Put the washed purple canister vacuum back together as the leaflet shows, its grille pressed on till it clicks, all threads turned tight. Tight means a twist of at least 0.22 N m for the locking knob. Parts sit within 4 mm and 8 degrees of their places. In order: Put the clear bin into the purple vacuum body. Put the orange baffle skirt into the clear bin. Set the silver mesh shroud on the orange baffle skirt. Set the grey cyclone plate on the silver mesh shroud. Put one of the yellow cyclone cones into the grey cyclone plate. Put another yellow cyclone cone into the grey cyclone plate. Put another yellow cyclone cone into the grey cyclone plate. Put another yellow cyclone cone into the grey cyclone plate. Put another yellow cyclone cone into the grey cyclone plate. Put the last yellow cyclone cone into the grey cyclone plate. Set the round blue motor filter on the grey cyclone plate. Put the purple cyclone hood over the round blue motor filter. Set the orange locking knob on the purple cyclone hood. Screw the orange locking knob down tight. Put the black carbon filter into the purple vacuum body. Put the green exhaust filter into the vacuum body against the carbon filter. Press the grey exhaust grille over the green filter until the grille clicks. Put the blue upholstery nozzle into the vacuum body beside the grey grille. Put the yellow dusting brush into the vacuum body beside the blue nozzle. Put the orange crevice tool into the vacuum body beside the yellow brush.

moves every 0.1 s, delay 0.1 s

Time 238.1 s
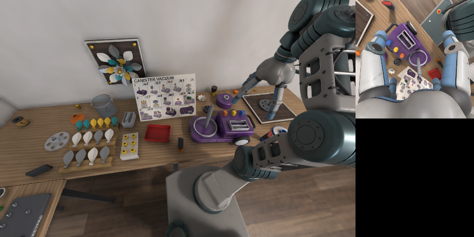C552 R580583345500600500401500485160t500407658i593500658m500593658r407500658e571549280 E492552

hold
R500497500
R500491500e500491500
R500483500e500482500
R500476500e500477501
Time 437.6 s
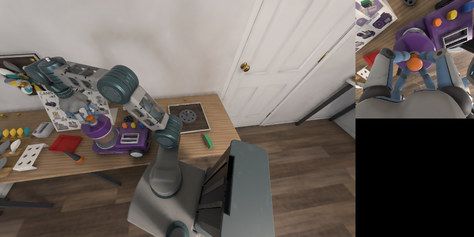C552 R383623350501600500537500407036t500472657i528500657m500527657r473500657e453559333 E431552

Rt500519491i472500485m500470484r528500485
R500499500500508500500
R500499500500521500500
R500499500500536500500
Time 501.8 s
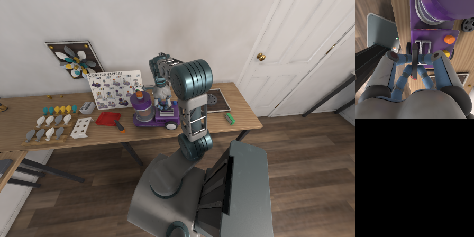C552 R477638388500600499569500572020t500481657i520500657m500520656r481500657e509551327 E431552

R502501501i482498491m503486493r515498493
R504505503501501500500i482498491m503485493r515498492
R507512505i482498491m503485493r515498492
R507518505500502500500i482498491m503486493r515498492
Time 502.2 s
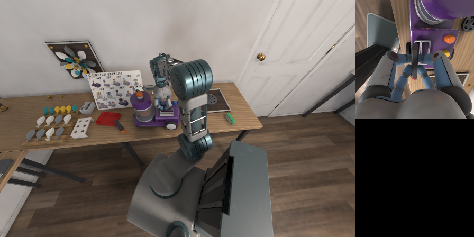C552 R478639388500600500570500572020t500481657i520500657m500520656r481500657e509551328 E431552

R504518504i482498490m503485492r515498492
R501513501i482498490m503485492r515498492
R501507499i482498491m503485493r515498493
Ri482498491m503486493r515498493
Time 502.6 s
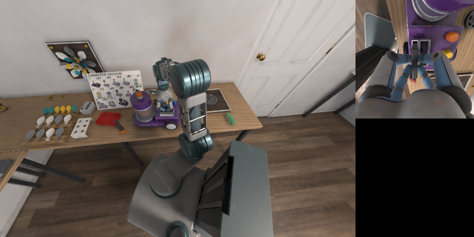C552 R480646390500600500571500571020t500481657i520500657m500520656r481500657e508552331 E431552

R500500500i482498491m503486493r515498493
R499500500i482498491m503486493r515498492
Ri482498491m503486493r515498492
Ri482498491m503486493r515498492
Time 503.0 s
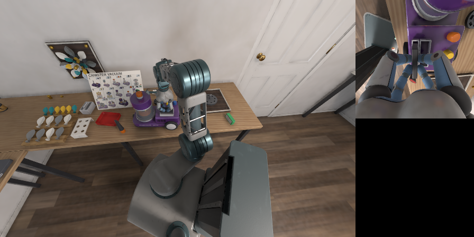C552 R480646390500600500571500571020t500481657i520500657m500520656r481500657e508552331 E431552

Ri482498491m503486493r515498493
R499501500i482498491m503486493r515498493
R499503501i482498491m503486493r515498493
R499505500i482498490m503486493r515498492
R500505500i482498490m503486493r515498492
R500505500i482498490m503486493r515498492
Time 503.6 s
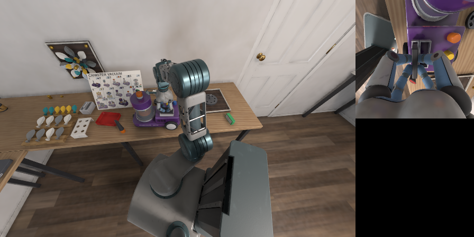C552 R479648390500600500571500571020t500481657i520500657m500520656r481500657e508552331 E431552

R500504500i482498491m503486493r515498493
R500503500i482498491m503486493r515498493
R500503500i482498491m503486493r515498493
R500503500i482498491m503486493r515498492
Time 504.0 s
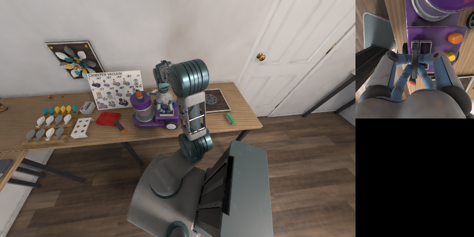C552 R479649390500600500571500571020t500481657i520500657m500520656r481500657e507552332 E431552

R500503500i482498491m503486493r515498492
R500504500i482498490m503486493r515498492
R500505499i482498490m503486493r515498492
R500505499i482498491m503486493r515498493
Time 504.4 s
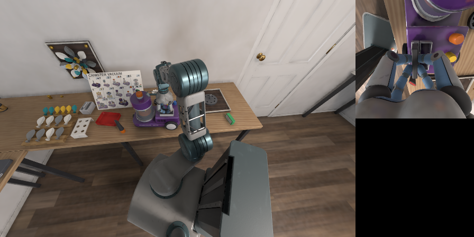C552 R479651390500600500571500571020t500481657i520500657m500520656r481500657e507553333 E431552

R500505500i482498491m503486493r514498493
R500505500t501510495i482498491m503486493r514498493
R500505500t501510495i482498491m503486493r515498493
Ri482498491m503486493r515498493
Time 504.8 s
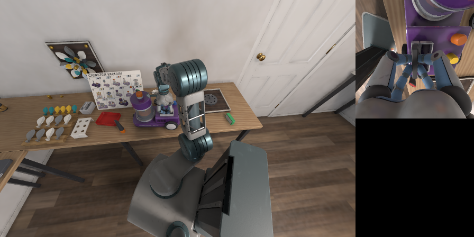C552 R479653390500600500571500571020t500481657i520500657m500520656r481500657e507553333 E431552

R500501499t501511495i482498491m503486493r515498493
Rt501511495i482498490m503486493r515498492
Rt501510495i482498490m503486493r515498492
Rt501509495i485498492m503488494r512498493
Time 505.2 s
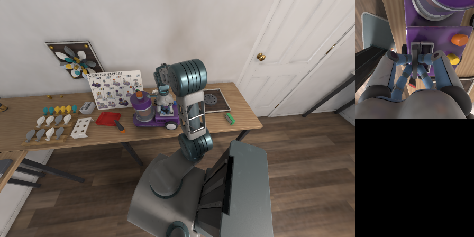C552 R479654390500600500571500571020t500481657i520500657m500520656r481500657e507553333 E431552

R500501500t500504498i494499497m501495498r505499498
Rt500499500i501500500m500501500r499500500
Rt500497500i503500500m500503500r497500500
R500499500t500495500i504500500m500504500r495500500
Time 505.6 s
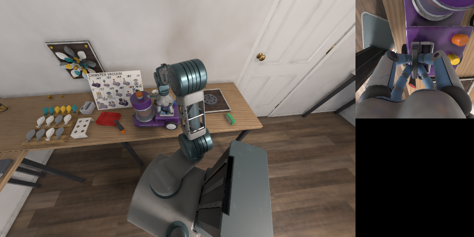C552 R479654390500600500571500571023t500480657i521500657m500522657r480500657e506553334 E431552

R500492500t500485500i514500500m500515500r485500500
R500484500t500471500i528500500m500529500r472500500
R500472500t500466500i535500500m500535500r466500500
R499463500t500475500m500525500r473500500
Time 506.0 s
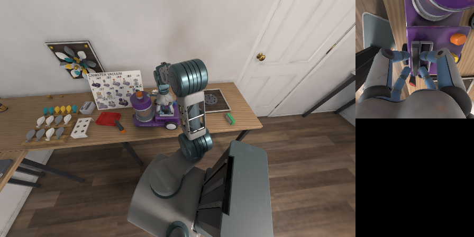C552 R479650390500600500571500571064t500458657i540500658m500541657r460500657e508552331 E431552

R499465500t500488500r485500500
R499475500
R500487500500500500500i502500500
hold
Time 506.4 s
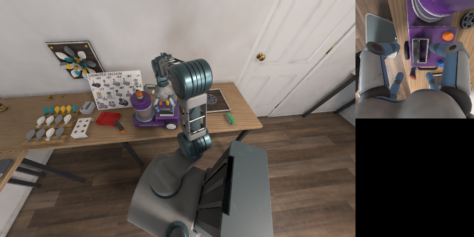C552 R479637390500600500571500571101t500440657i560500657m500559657r440500658e509550328 E431552

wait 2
R500500500
hold
R501500501500499500500
R505501506500498500500
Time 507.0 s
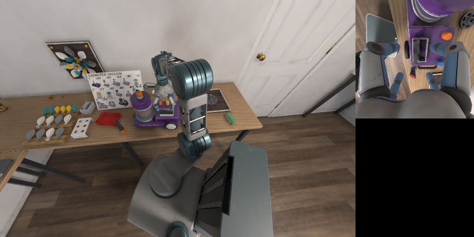C552 R479636390500600500570500571101t500440657i561500657m500560657r440500658e509550328 E431552

R510502512500496500500
R517504519500493500500
R524505525500491500500
R533507530500489500500
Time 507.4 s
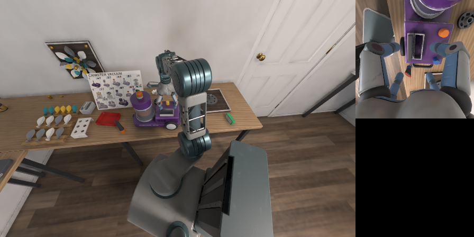C552 R486638397500600500563500577101t500440657i561500657m500560657r440500658e509552333 E431552

R541509533500487500500
R550511535501485500500e508508525
R560514534501484500500
R568516532501482499500
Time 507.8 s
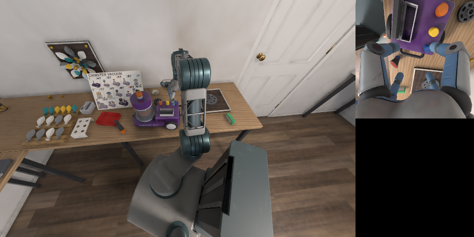C552 R506642412499600500545501589101t500440657i561500657m500560657r440500658e514556343 E431552

R578518527501481499500
R584520521501481500500e530518525
R588522513500481500500e533519522
R589523504501480499500e536520516
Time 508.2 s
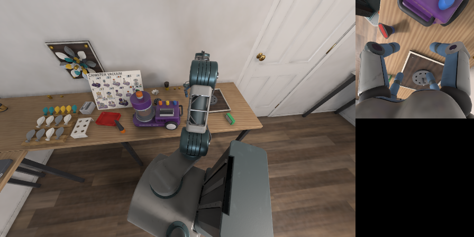C552 R541651421499600499519501598101t500440657i561500657m500560657r440500658e526564354 E431552

R590524495501481499500e539522510
R587524487501482499500e540522505
R580524481501483499500e538521501
R572522476501484499500e535520497
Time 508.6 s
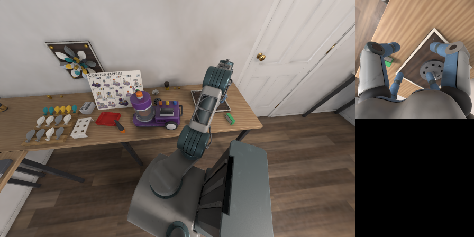C552 R577661416499600499492500600101t500440657i561500657m500560657r440500658e543574357 E431552

R564520474501486499500e531519494
R554518474500488499500e527517493
R542515476500491499500e521512493
R531511481500493499500e514509494
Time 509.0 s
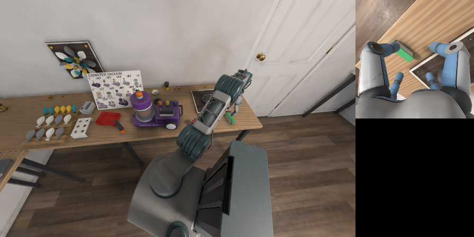C552 R600669406499600500474500597101t500440657i561500657m500560657r440500658e555581355 E431552

R520507487501495499500
R509503494
R503501498
R500500500
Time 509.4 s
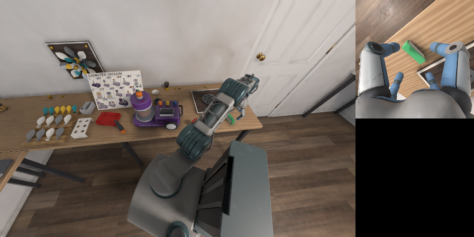C552 R606671402500600501470499595101t500440657i561500657m500560657r440500658e558583353 E431552

hold
hold
R499508500499500499500
R500518500
R500527500
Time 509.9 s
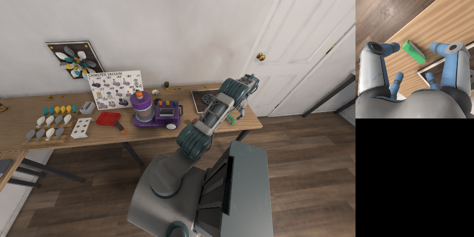C552 R606673402500600500470500595101t500440657i561500657m500560657r440500658e558584354 E431552

R500530499
R499526499
R500518500
R500509501
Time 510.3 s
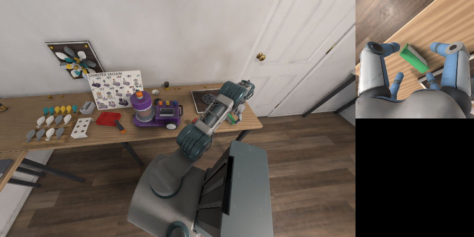C552 R606684402500600499470501595101t500440657i561500657m500560657r440500658e559589356 E431552

hold
hold
hold
Rt500507500m500489500
hold
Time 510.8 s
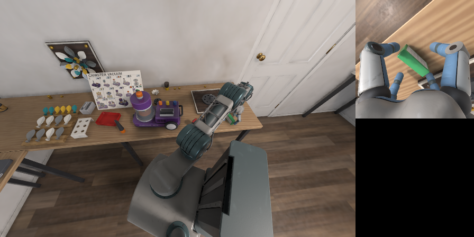C552 R606686402501600500470501595101t500440657i561500657m500560657r440500658e559590356 E431552

Rt500505500m500489500
Rm500490500
Rt500502500m500490500
Rt500504500
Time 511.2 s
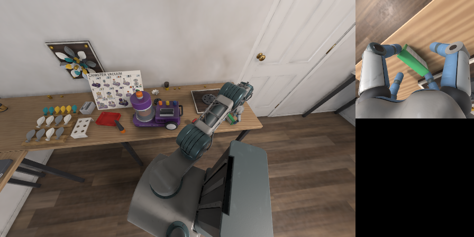C552 R606686402501600500470501595087t500444658i561500657m500550658r440500658e559589356 E431552

Rt500507499
Rt500509499
Rt500511499
Rt500512499
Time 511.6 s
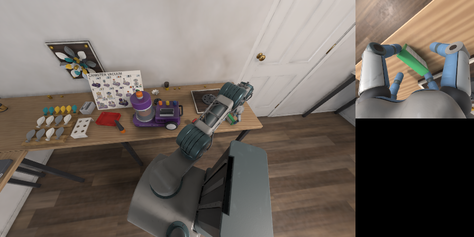C552 R606686402501600500470500595085t500446657i561500657m500550658r440500658e560589356 E431552

hold
hold
hold
R499500500
R498494500
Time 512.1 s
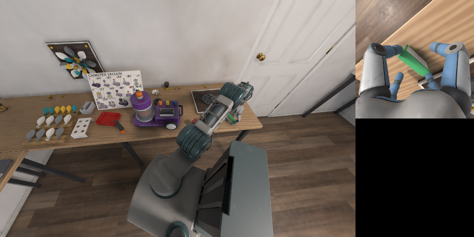C552 R606686402501600500470500595085t500448658i561500657m500552659r440500658e559589356 E431552

R493487500
R481478499
R468472499500499500500
R458467499500496500500
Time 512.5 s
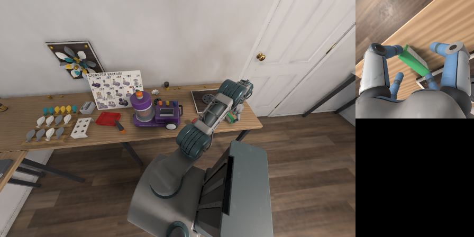C552 R600679402501600500470500595085t500449658i561500657m500553659r440500658e554580355 E431552

R452464498499493501500
R450463498499489501500
R449463498499486500500e467468483
R448464498500483500500e467471481
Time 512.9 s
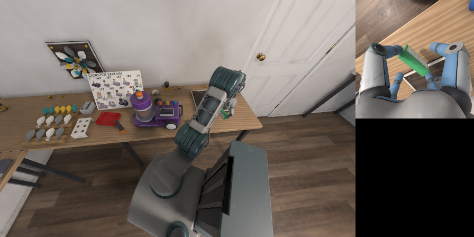C552 R580664401501600500458500591085t500449658i561500657m500553659r440500658e540564349 E431552

R448464497500480501500
R446466499499478501500
R445469499499478501500
R444472498499477501500
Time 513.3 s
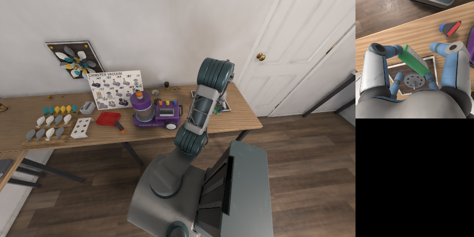C552 R558650400501600500434501575085t500449658i561500657m500553659r440500658e525554341 E431552

R443474498499476501500
R440479499499476500500
R439485499499476500500
R438490498499475501500
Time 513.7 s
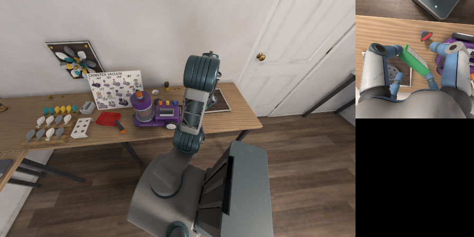C552 R534640400501600500413501549085t500449658i561500657m500553659r440500658e513550333 E431552

R438493498500475501500e484497490
R438496498500477501500
R438498498500479501500
R438500498499483500500
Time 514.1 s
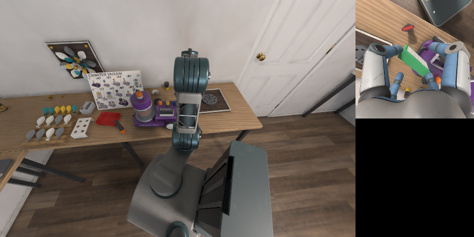C552 R508638399501600500401501516085t500449658i561500657m500553659r440500658e506549330 E431552

R441500498500487500500
R449501498500493501500
R460503499500497501500
R475507500
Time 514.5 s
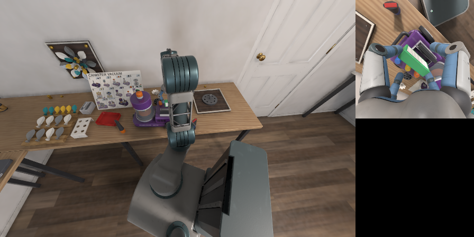C552 R485638398501600500400501500085t500449658i561500657m500553659r440500658e498548332 E431552

R488509500
R497507499
R500503500
R500501500
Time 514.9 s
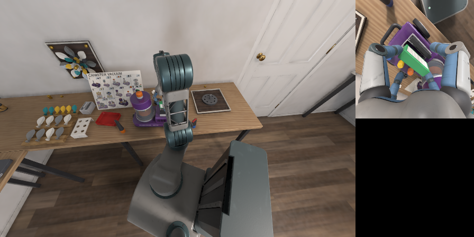C552 R479641397501600500400501500085t500449658i561500657m500553659r440500658e497549333 E431552

hold
hold
hold
R500503500
R501508500500499500500
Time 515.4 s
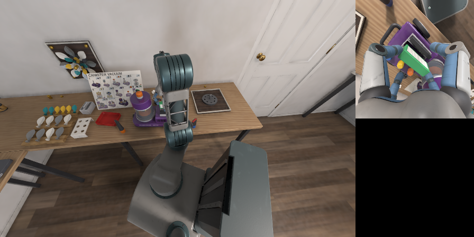C552 R480642398501600500400501500085t500449658i561500657m500553659r440500658e497549333 E431552

R501512500
R501512500
R500511500
R500508500
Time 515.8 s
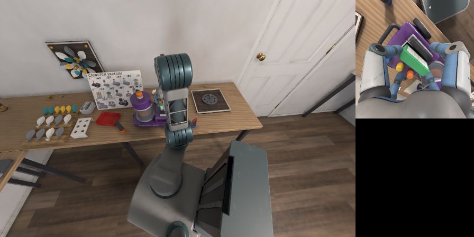C552 R480647398501600500400501499085t500449658i561500657m500553659r440500658e496549335 E431552

R500504500
hold
R500500500
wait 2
R500501500
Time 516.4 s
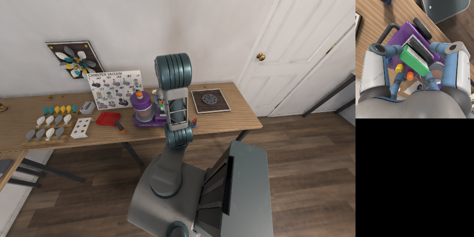C552 R480648398501600500400501499085t500449658i561500657m500553659r440500658e496549336 E431552

R500502500
R500503499
R500503499
R500503500
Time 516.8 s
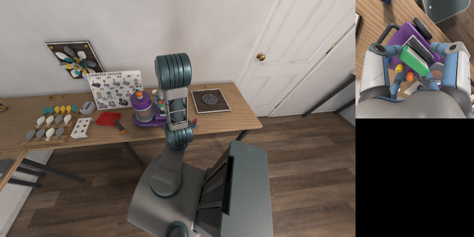C552 R480649398501600500400501499085t500449658i561500657m500553659r440500658e496549336 E431552

R500503500
R500503500
R500503500
R500504500
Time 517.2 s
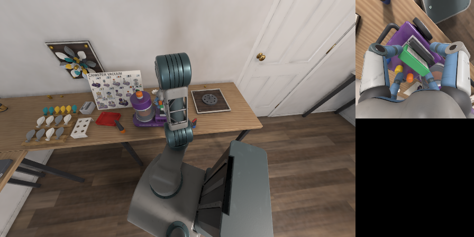C552 R480650398501600500400501499085t500449658i561500657m500553659r440500658e496549337 E431552

R500505500
R500505500
R500505500
R500505500
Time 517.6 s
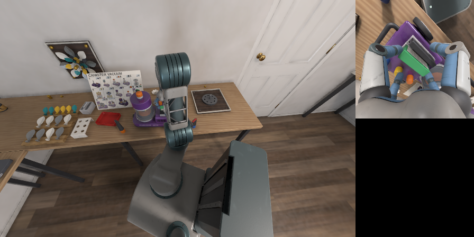C552 R480652398501600500400501499085t500449658i561500657m500553659r440500658e496550338 E431552

R500505500
hold
hold
hold
